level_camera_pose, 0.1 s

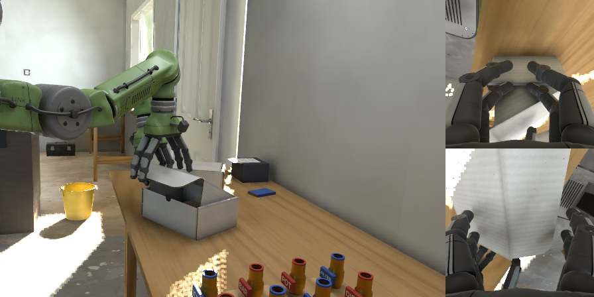R -140 229 942, 2 100 2, -68 3 -74, 126, tips 19 -74 147, 18 74 147, -18 74 147, -18 -74 147. L -175 281 1048, 20 96 -18, 69 -1 72, 20, tips 18 18 147, 18 -18 147, -18 -17 147, -18 18 147. Base. Camera 372, 1 17 99, 100 -6 0
R465557485502600502432503426126t500500500i500500500m500500500r500500500 L456570512520596482569499572020t500500500i500500500m500500500r500500500 B500500500

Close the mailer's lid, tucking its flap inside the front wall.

R468560488501600500432501426126t500500499 L456574512518597483569500572020t499500500i500500501m500478505r500504501
